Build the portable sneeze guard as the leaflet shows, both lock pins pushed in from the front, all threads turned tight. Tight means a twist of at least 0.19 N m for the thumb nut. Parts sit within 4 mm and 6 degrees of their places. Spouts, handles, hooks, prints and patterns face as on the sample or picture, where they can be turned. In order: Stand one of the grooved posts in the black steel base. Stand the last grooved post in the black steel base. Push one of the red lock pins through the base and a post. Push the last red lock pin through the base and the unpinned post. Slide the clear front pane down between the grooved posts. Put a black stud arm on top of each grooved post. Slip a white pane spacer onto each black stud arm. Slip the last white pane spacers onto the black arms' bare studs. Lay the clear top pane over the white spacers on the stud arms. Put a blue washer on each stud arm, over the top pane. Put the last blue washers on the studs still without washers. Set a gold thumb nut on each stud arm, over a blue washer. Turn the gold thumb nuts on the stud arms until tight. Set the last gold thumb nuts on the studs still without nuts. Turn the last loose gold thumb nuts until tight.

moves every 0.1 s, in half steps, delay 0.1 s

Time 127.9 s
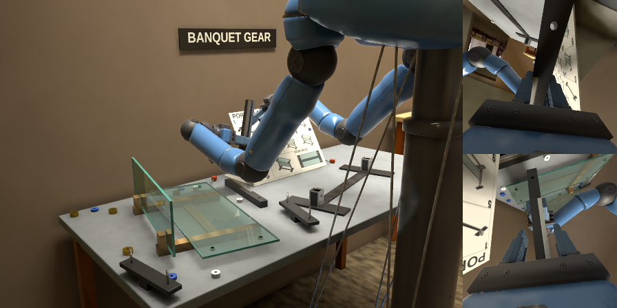C514 R521568636431544443555480419052e602573609 L513585628582531548445520581029e514582538

R480512483
R476514481498502501500 L500498497502500499500
R478514481
R484510485500502500460
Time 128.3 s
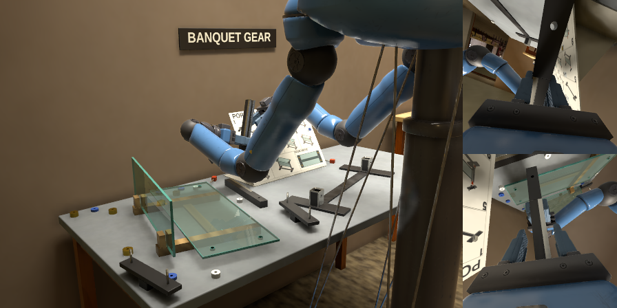C514 R517571633431544443554480419052e601574606 L513585628582530548445520581029e514582538

R490504493500500500460 L500496500
R495502496500500500460
hold
R502498499500500500460
